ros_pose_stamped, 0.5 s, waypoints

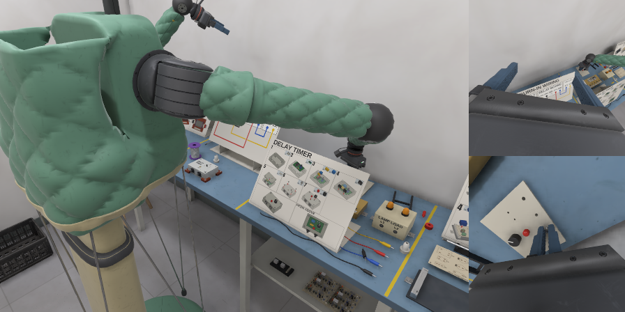R 910 -389 30, 0 -1 -100, 40 92 -1, 8. L 728 243 656, 74 -45 -51, -56 -82 -9, 110. Base. Camera -373 -815 840, 65 59 -49, 67 -74 -1
right_pose: {position: {x: 0.9104, y: -0.3885, z: 0.0299}, orientation: {x: 0.202, y: 0.979, z: -0.004, w: 0.000}}
right_gripper: {position: 0.0077}
left_pose: {position: {x: 0.7282, y: 0.2431, z: 0.6561}, orientation: {x: 0.822, y: -0.279, z: 0.485, w: 0.109}}
left_gripper: {position: 0.1100}
base: {forward: 0.0000, left: 0.0000, turn_left: 0.000}

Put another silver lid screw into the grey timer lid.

right_pose: {position: {x: 0.8672, y: -0.3277, z: 0.2161}, orientation: {x: 0.083, y: 0.997, z: -0.002, w: -0.002}}
right_gripper: {position: 0.0000}
left_pose: {position: {x: 0.7278, y: 0.2430, z: 0.6564}, orientation: {x: 0.821, y: -0.279, z: 0.485, w: 0.109}}
base: {forward: -0.0001, left: 0.0000, turn_left: 0.000}
